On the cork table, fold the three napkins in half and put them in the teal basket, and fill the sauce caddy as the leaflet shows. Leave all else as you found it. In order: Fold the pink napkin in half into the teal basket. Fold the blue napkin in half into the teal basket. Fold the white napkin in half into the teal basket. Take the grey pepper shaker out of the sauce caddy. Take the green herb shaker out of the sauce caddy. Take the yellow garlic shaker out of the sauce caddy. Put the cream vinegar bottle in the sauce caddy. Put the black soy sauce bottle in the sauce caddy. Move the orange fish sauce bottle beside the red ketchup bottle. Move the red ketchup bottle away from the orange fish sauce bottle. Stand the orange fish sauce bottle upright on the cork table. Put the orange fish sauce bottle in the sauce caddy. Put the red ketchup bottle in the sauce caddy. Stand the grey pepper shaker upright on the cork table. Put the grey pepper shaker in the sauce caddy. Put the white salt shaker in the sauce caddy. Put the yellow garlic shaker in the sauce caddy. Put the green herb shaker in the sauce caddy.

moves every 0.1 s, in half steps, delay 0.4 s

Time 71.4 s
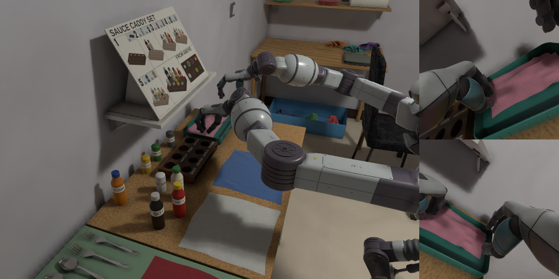C532 R526661602476597510410474535040t521528653i530588655m506588655e673645605 L502682558475596510590527465006t522455653i530429654m506429654e553636427

hold
hold
hold
hold
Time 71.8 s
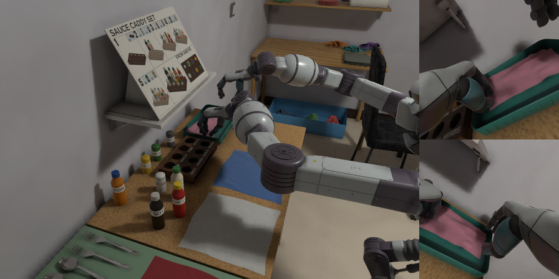C532 R526661602476597510410474535040t521528653i530588655m506588655e673645605 L503685557476596510590526465006t522455653i530429654m506429654e553638426

L500502500
L500504500
hold
L500504500
hold
L501504499
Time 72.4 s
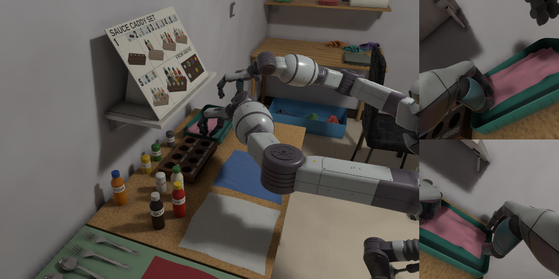C532 R526661602476597510410474535040t521528653i530588655m506588655e673645605 L503685557476597510590526465006t522455653i530429654m506429654e553638426

hold
L497504500
L493504502
L490504505t499501501
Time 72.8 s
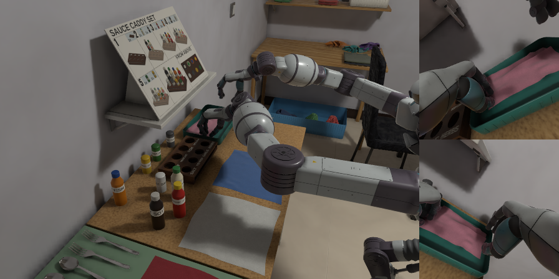C532 R526661602476597510410474535040t521528653i530588655m506588655e673645605 L503686557476596510590526465006t522455653i530429654m506429654e553639426

L489504506
L489504506
L487504505
L487504505
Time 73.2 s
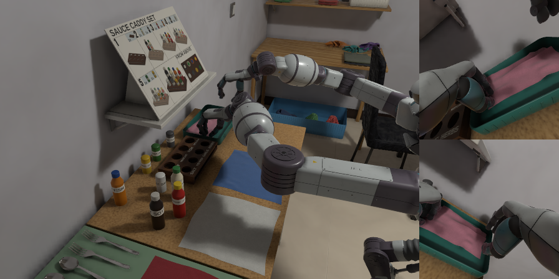C532 R526661602476597510410474535040t521528653i530588655m506588655e673645605 L502686558476597510590526465006t521455653i530429654m506429654e553639427

L489504503
L489504503
L487504505
L487504505
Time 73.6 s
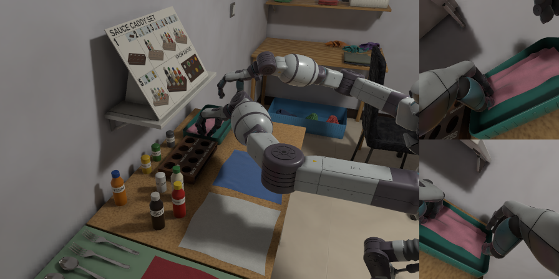C532 R526661602476597510410474535040t521528653i530588655m506588655e673645605 L499685559476597510590526465006t521455654i530429654m506429654e554639428

L490504505
L490504505
L487504505
L487502505t500501499
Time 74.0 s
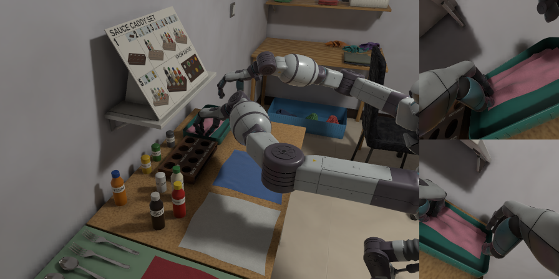C532 R526661602476597510410474535040t521528653i530588655m506588655e673645605 L498685559476597510590526465006t521455654i530429654m506429654e554639429

L487502505
L487502505
L487502505t501500500
L490502505t501499500i500501500
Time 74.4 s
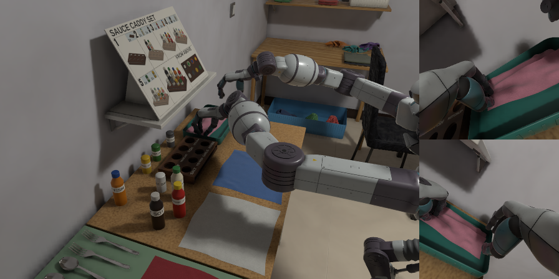C532 R526661602476597510410474535040t521528653i530588655m506588655e673645605 L496685560476597510590526464006t521455653i530429654m506429654e555639431

L490502505t501495499i500504499m500501500
L492502503t501491498i500506498m500503499
hold
L501500501t500495499
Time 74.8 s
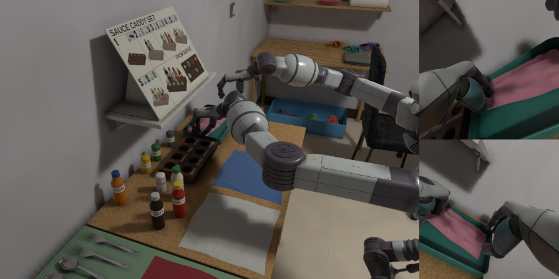C532 R526661602476597510410474535040t521528653i530588655m506588655e673645605 L493686561476597510590526465006t521456653i530429655m506429654e555640432

L507500498t500499500i500501500
L511502497t500502500i500500501
L513502495t500503501i500499501m500499501
L511502497
